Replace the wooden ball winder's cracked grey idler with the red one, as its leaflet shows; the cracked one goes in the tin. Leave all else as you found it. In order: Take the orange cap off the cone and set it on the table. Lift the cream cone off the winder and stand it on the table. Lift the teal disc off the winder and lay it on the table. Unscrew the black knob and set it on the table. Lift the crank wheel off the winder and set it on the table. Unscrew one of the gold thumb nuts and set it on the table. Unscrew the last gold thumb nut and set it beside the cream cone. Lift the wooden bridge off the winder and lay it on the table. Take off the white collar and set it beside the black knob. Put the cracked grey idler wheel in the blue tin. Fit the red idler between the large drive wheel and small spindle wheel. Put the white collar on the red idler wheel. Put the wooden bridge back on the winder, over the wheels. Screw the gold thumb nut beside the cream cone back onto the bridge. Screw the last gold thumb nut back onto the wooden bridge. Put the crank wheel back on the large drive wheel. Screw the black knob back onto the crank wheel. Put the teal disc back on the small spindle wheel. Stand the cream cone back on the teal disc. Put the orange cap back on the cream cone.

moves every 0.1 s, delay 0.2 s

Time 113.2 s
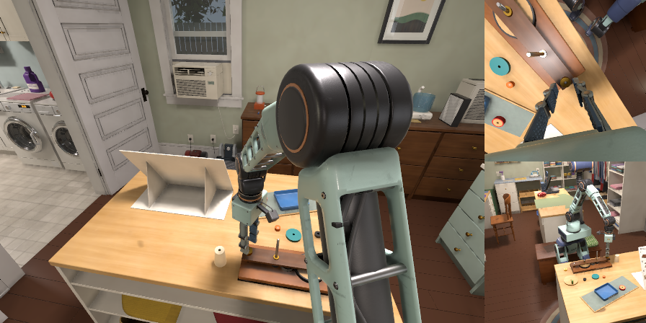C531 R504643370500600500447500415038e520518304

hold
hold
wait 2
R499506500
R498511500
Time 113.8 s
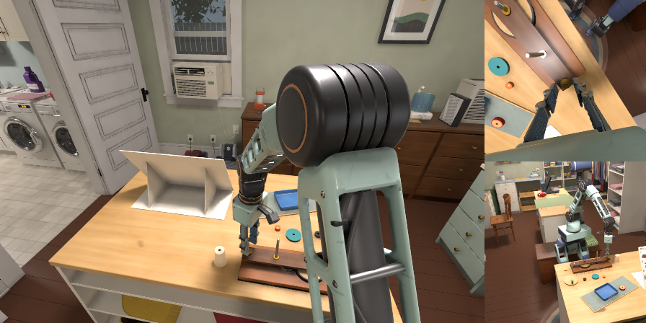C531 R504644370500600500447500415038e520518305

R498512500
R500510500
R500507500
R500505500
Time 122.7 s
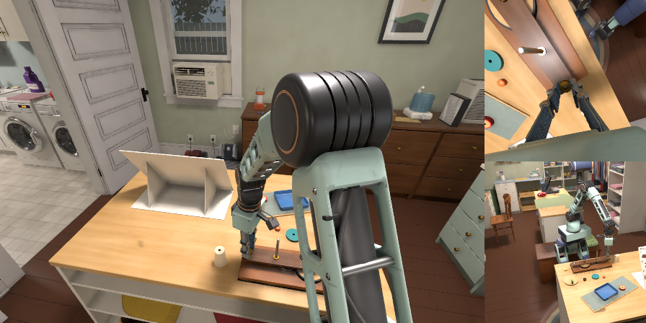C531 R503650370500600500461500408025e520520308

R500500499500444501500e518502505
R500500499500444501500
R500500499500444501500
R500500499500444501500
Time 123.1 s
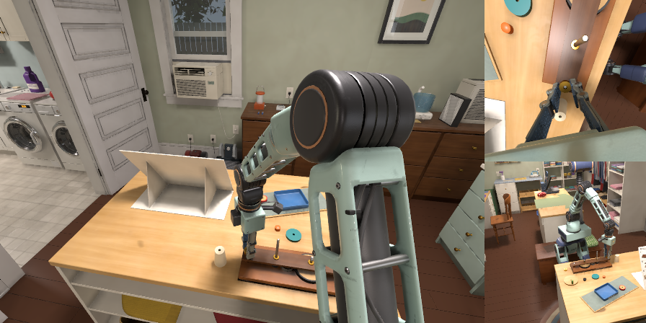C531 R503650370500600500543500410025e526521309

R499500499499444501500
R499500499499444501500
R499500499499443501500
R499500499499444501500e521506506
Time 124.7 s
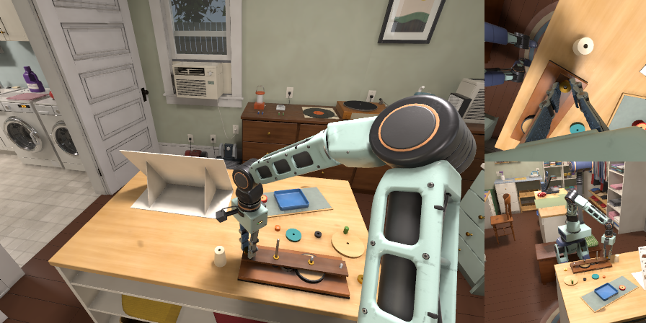C531 R504650370501600500433500574025e556532318

R498499499500447502500
R498499499500460501500
R498499499499475501513
R498499499499489501500
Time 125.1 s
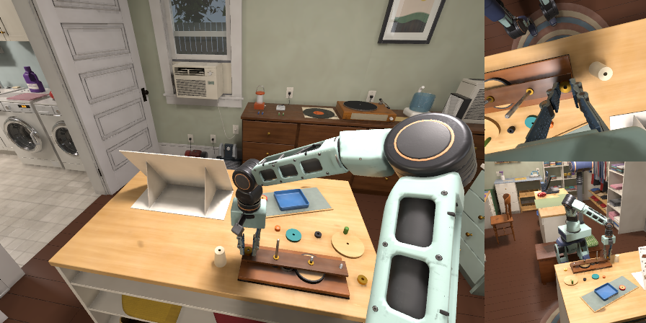C531 R504650370501600501400501498025e565540322

hold
R500499500500500501500
R500500500500502501500
R500501500500512500500
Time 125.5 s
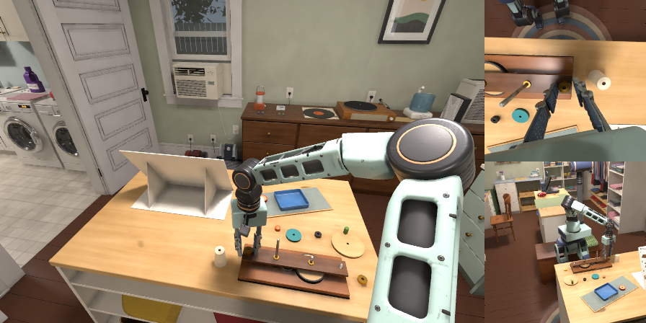C531 R503650370500600500401500487038e566541323

R500501500500524500500
R500500500500539500500e489490495
R501500500499551499500
R500500499499556499500
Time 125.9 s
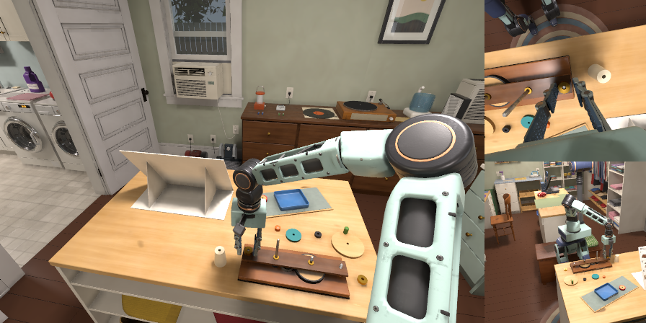C531 R503650370500600500403500523038e563538321

R499500500500555499500
R500500500500556499500e482486494
R500499500500556500500
R501500500500556500500
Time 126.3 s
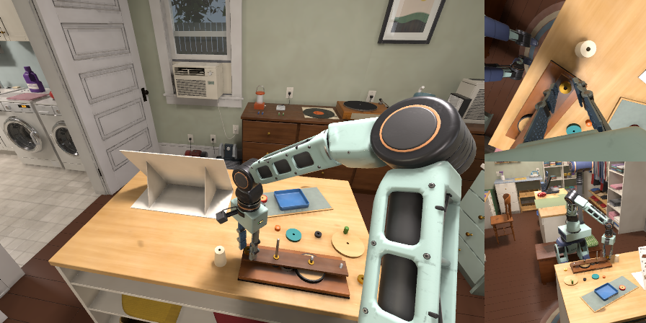C531 R503649370500600500444500583038e557532319

R500500500500556499500
R500500500499556499500
R500500500499555500500e484493495
R501500501500556500500
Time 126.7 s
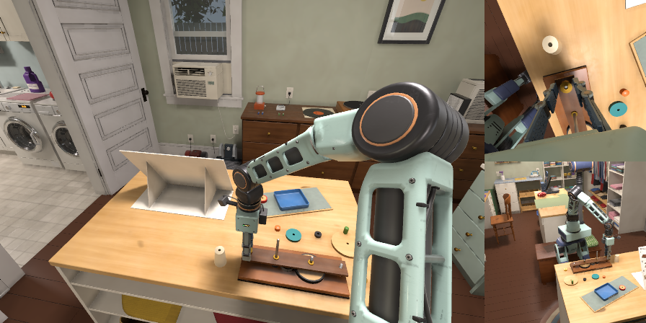C531 R503650370500600500536500593038e546526315

R501500500500556499500
R500499500500556499500
R500500500500556499500e485495496
R500500500500556499500
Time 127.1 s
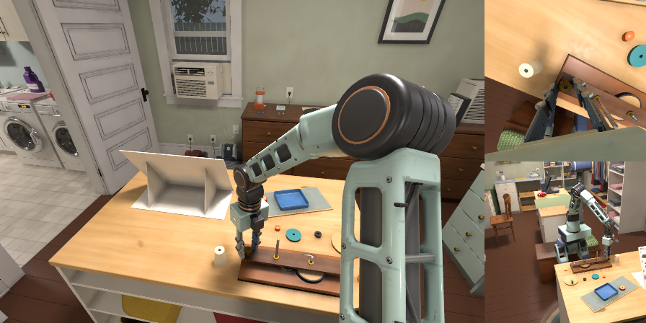C531 R503650370500600500590500544038e540524313

R500500500500556500500
R500500500500556500500
R501500500499556500500
R500500500500555499500
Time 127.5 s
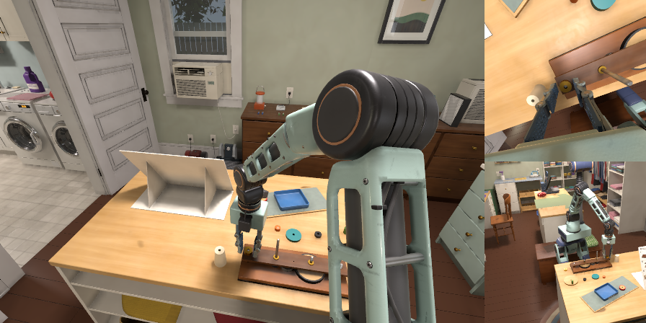C531 R503650370500600500592500460038e533522311

R500500500500555499500
R500500500500555499500e489499497
R501500501500555499500
R501500500500556500500
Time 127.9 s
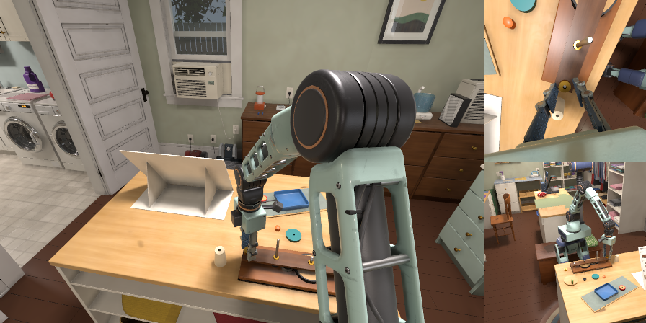C531 R503650370500600500530500405038e526521310

R499500500500554500500
R500500500500541499500
R500500500500524499476
R500500500500511500500
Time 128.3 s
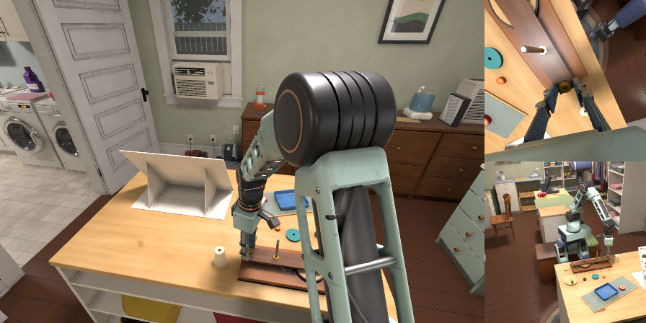C531 R503650370500600500451500413038e520520308

hold
hold
hold
hold
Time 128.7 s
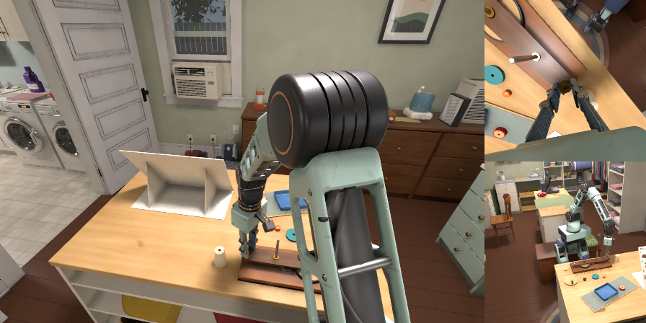C531 R503650370500600500439500421025e519520308

hold
hold
R500500500500488500500
R500500500500475500500
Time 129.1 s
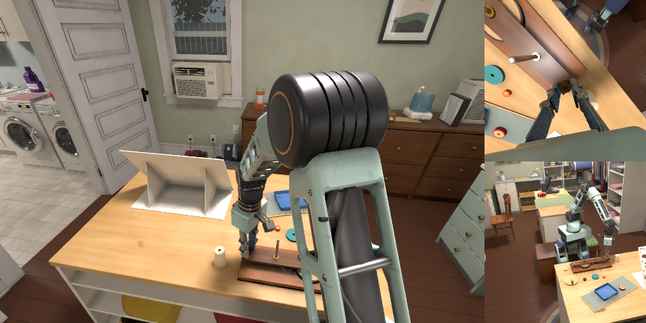C531 R503650370500600500439500421025e519520308

R500500500500461500500
R500500500500450501500
R500500500500445501500
R500500499500443501500e518501504
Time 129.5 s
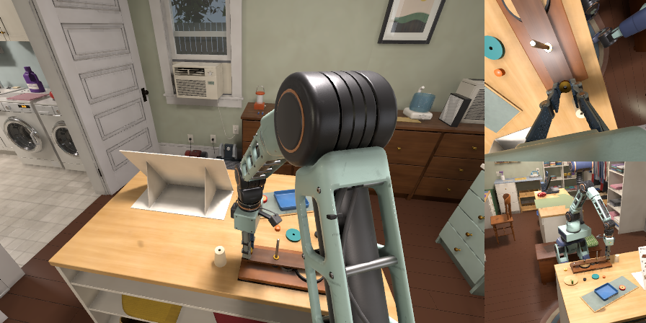C531 R503650370500600500480500402025e521520308

R499500499500443501500
R499500499500445501500
R499500499500443501500
R499500499500444501500
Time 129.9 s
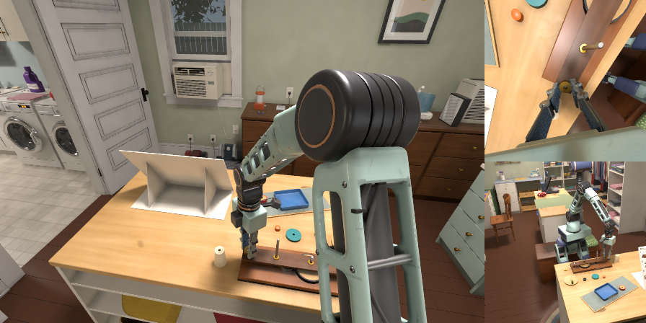C531 R503650370501600500561500421025e527521310

R499500499499443502500
R499500499499445502500e521505506
R499500499499445501500
R499500499500443501500
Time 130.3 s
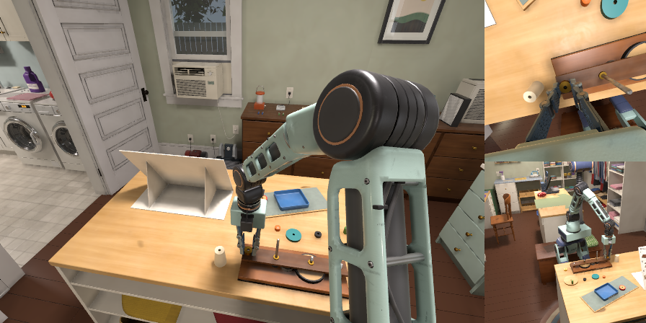C531 R503649370501600500600499494025e533522311

R499500499500443502500
R499500499499445501500
R499499499499445501500e522509507
R499499499499444501500
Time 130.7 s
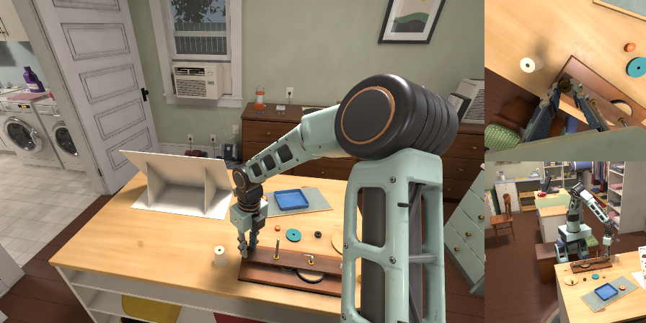C531 R503649370501600501569499572025e541524314

R499499499499443501500
R499499499499444501500
R499499499499444501500
R498499499499444501500e523516508
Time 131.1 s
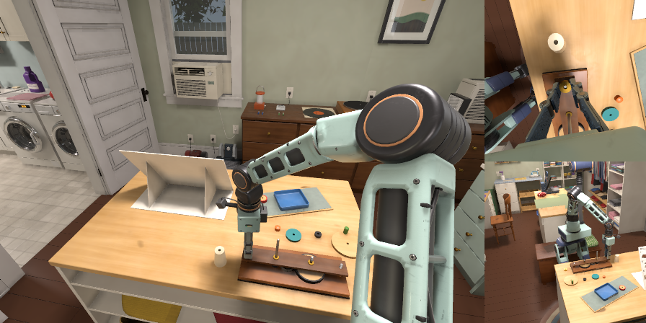C531 R503650370501600501490499600025e549528316

R498499499499444501500
R498499499499443501500
R498499499499445501500
R498499499499446501500
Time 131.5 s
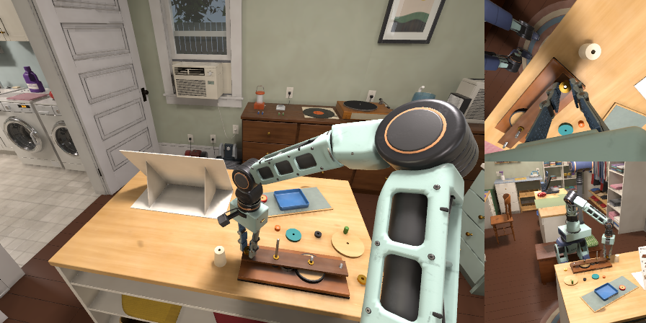C531 R503649370501600501419500559025e558533319

R498499499499459501500
R498499499499476501513
R498499499499488501500
hold
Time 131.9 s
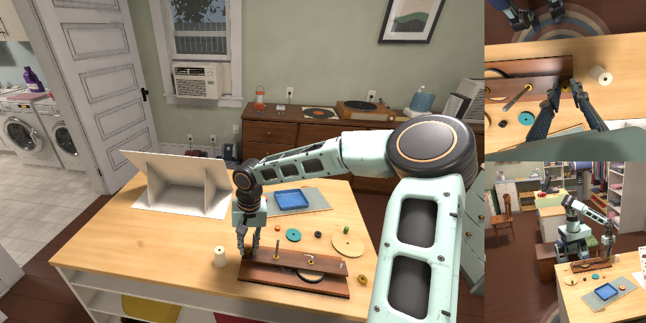C531 R504649370501600501400501493025e565539322

hold
R500500500500503500500
R500500500500512500500e499498499
R500500500500524500500
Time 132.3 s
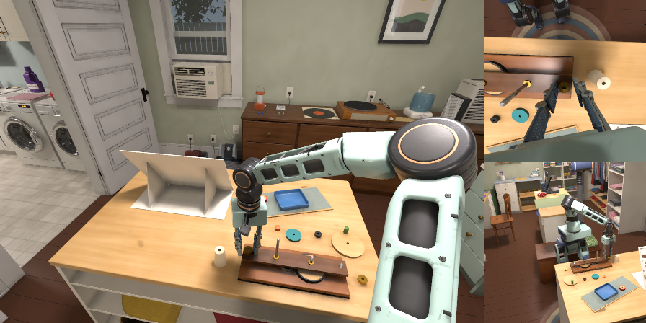C531 R503649370500600500401500488038e566541322

R500501500500537500500
R500500500500547499500
R500500500499551499500e484486494
R500500500500551500500
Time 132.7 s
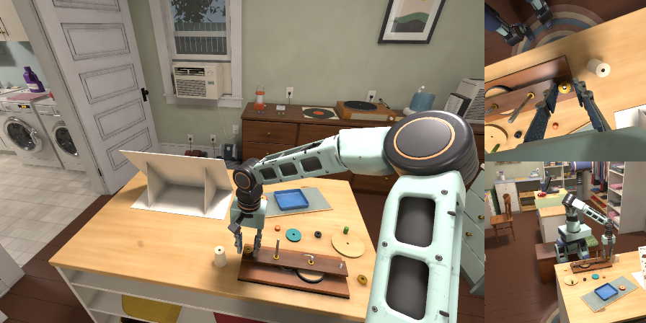C531 R503649370500600500405500531038e563538321

R501500500500552500500
R500499500500553499500
R500500500499552499500e484490495
R500500500499552500500
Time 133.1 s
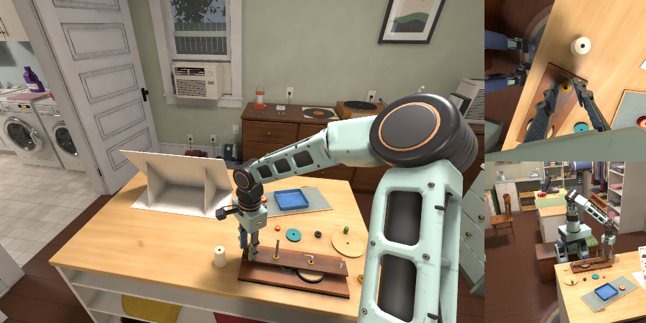C531 R503649370500600500464500593038e553530317

R501500500500552500500
R500500500500551499500
R500500500500552499500
R500500501500551499500e485494496
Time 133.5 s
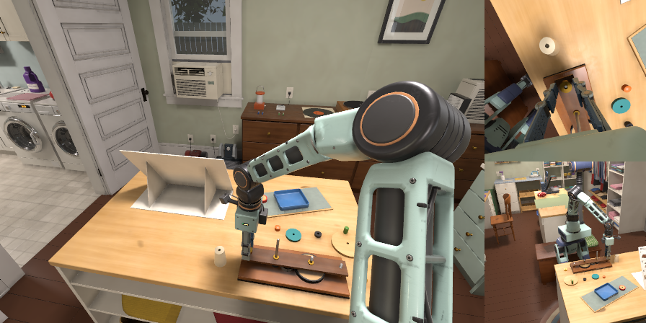C531 R503649370500600500533500594038e548527316

R500500500499551500500
R500500500500552500500
R500500500500552499500
R500500500500551499500
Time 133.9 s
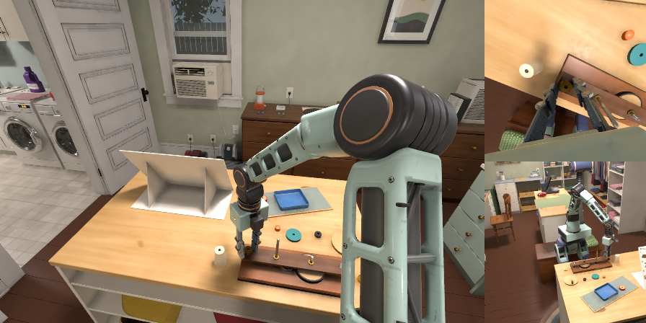C531 R503649370500600500591500542038e541524314

R501500501500551500500
R501499500500550500500
R500500499500537499500
R500500500500524499476e496500500
